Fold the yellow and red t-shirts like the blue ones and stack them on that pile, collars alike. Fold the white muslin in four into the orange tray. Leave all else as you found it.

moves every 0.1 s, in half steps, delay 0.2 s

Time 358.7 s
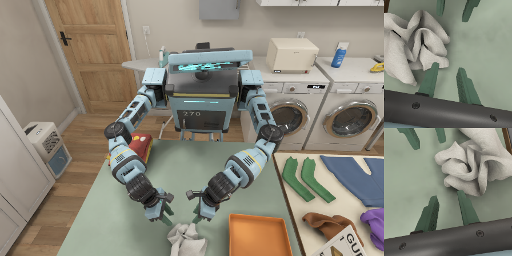C538 R475708363545589494493497400033e415659436 L497706365458591501508503600031e577652419

hold
R493516502 L498514499
R488532503 L494526498
R485538503 L492532501
R488534503 L492530501
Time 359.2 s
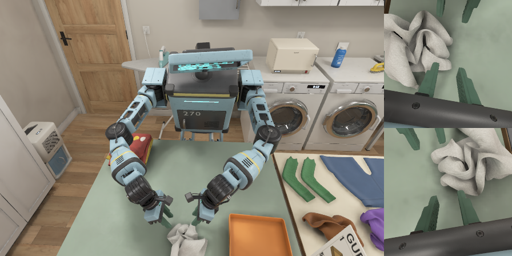C538 R474710363544589493492496400033e416660436 L497709364458591500508504600031e574654419

R506530502 L492534501e486512502
R524524498 L493534499e486510502
R530514498 L497526500
R527506498 L500514500
R528506499 L500508500
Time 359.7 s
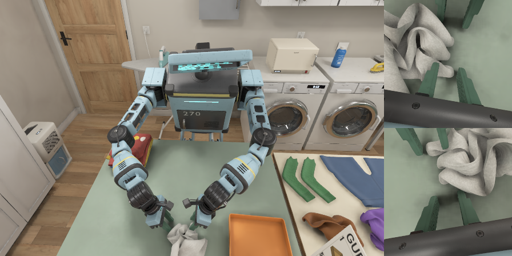C538 R475718363544589493492496400033e417664436 L494717364458591500508504600031e571657420

R530508498 L500506500
R520508497 L501504498
R513508500500500497500
hold
hold
